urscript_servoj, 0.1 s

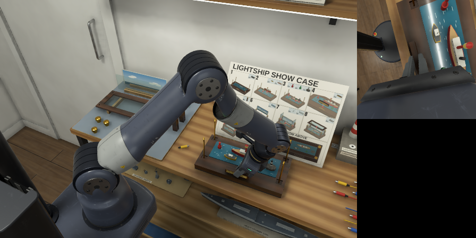R joints 49 57 77 18 67 -150, 391 -288 47, -1 44 -90, 100 2 0, 13. Torso joints 575. Base. Camera -265 -458 877, 65 39 -66, 47 -88 -6
servoj([0.8582, 0.9929, 1.3489, 0.3074, 1.1732, -2.6204])
rq_move(225)
set_torso([0.575])
set_base([0.000, 0.000, 0.0000])

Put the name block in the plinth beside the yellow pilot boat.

servoj([0.8585, 1.0026, 1.3473, 0.3086, 1.1657, -2.6234])
rq_move(255)
set_base([0.000, 0.000, 0.0005])
